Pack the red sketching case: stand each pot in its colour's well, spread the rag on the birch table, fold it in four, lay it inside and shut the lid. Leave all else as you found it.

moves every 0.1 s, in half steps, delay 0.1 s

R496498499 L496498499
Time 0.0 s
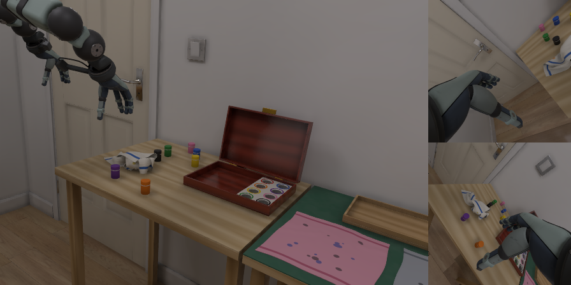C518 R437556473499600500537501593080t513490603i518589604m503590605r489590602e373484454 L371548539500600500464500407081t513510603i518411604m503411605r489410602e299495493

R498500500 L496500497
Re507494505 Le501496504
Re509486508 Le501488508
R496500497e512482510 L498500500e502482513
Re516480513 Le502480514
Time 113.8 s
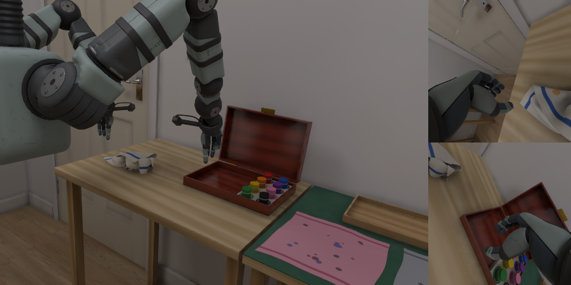C518 R504588489500600500522500598040t513513605i520566605m506565605r492534555e490482423 L411596549500600500543500410030t512482604i518439605m504439605r490438602e388495525

hold
L498500498
R496498499
hold
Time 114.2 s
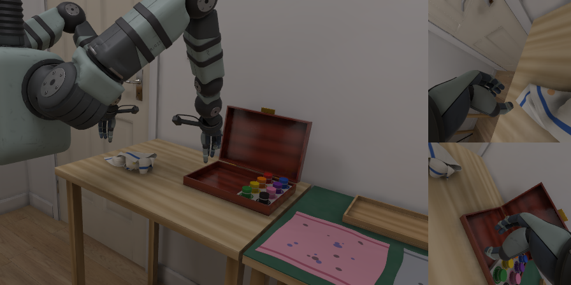C518 R503587489500600500522500598040t513513605i520566605m506565605r492534555e490482423 L412597549500600500546500411030t512482604i518439605m504439605r490438602e390496525

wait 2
Ri500501500
Rt500495501i500507501m500504501r500499504
Rt500486501i499513501m499512501r499501521
Rt500480499i498519499m498519500r498523542
Rt500482498i498517498m498519499r498546542
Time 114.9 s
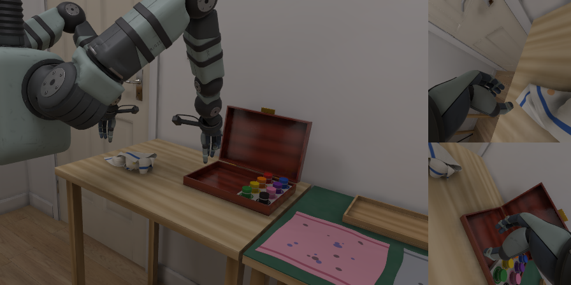C518 R503588489500600500522500598058t512504606i520575607m505573606r491532569e490482423 L412597549500600500546500411030t512482604i518439605m504439605r490438602e390496525

Rm499513499r499554524
Rr500533506
Rr500516498
Rr500507499
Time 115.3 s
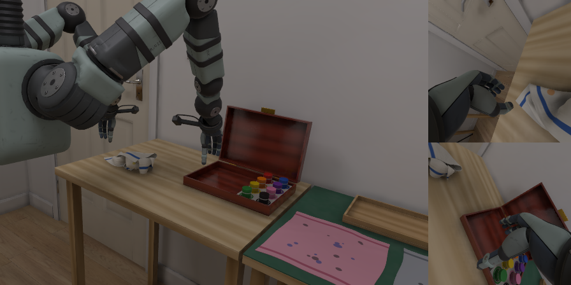C518 R503588489500600500522500598080t512490603i518589604m504589606r490583603e490482423 L412597549500600500546500411030t512482604i518439605m504439605r490438602e390496525

hold
R487500502502500498500t500508501i500497501m500497500r500497500
R471500505509498497500t500511501i500493501m500493500r500491500
R446504509517498497500t500513501i500490501m500490500r500489500
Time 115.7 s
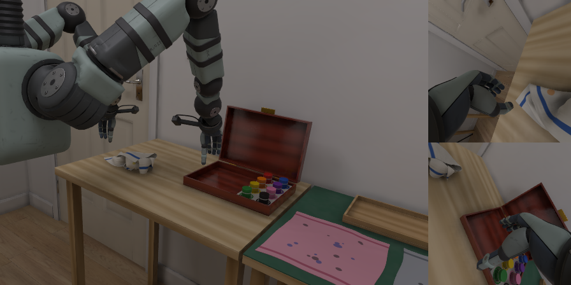C518 R502588489500600502522498598080t513494604i518588605m504588605r490587603e490482423 L412597549500600500546500411030t512482604i518439605m504439605r490438602e390496525

R421508513523496496500t500512500i500490500m500489500r500490500
R404510518529496495500t500511500i500490500m500489500r500490500
R397510519532496493500t500506500i500490500m500489500r500489500
R401510519531494495500t500506500i500490500m500490500r500494500
